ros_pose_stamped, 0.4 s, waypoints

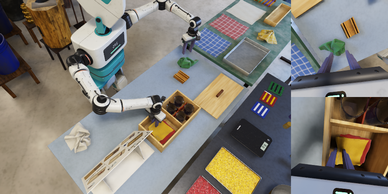R 560 -169 41, 7 -2 -100, 97 -22 7, 23. L 482 447 157, 1 0 -100, -53 -85 0, 52. Base. Camera 757 -686 1211, -26 48 -84, 85 53 4
right_pose: {position: {x: 0.5598, y: -0.1686, z: 0.0406}, orientation: {x: 0.781, y: 0.623, z: 0.021, w: 0.028}}
right_gripper: {position: 0.0225}
left_pose: {position: {x: 0.4816, y: 0.4472, z: 0.1570}, orientation: {x: 0.961, y: -0.278, z: 0.004, w: 0.001}}
left_gripper: {position: 0.0520}
base: {forward: 0.0000, left: 0.0000, turn_left: 0.000}

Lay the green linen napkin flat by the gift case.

right_pose: {position: {x: 0.5540, y: -0.1670, z: 0.1520}, orientation: {x: 0.784, y: 0.620, z: 0.000, w: -0.002}}
left_pose: {position: {x: 0.4817, y: 0.4472, z: 0.1568}, orientation: {x: 0.961, y: -0.278, z: 0.004, w: 0.001}}
base: {forward: 0.0000, left: 0.0001, turn_left: 0.000}
